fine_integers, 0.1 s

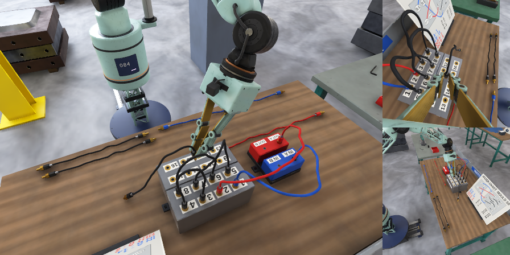R 985 60 189, 8 -46 -89, -98 -20 2, 16. Base. Camera 1355 -116 721, -63 26 -73, 41 91 -3
98547,5981,18946,21544,-17568,5099,1630,0,0,0

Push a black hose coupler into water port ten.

100019,8197,17833,20638,-17000,6510,46,-6,5,-1
